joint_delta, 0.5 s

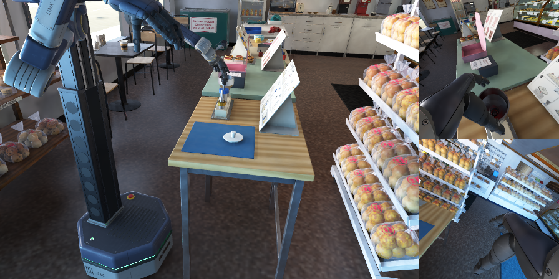R joints 66 77 -33 94 76 -97 12, 492 -359 1322, 17 21 -96, 98 8 19, 96, tips 15 -12 123, 21 106 124, 4 106 125, -13 107 122, -28 104 102. L joints 94 79 -116 99 24 -66 142, 402 563 992, 47 8 -88, 17 -99 0, 96, tips 15 12 123, 23 -104 124, 6 -105 125, -10 -40 62, -22 -39 56. Torso joints 709. Base. Camera 849 -998 1460, -28 83 -48, 94 34 2

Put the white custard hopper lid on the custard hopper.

Rt500500500 L501523512514525493493500t500500500i500500500m500499500r500500503l501500503 B500500500
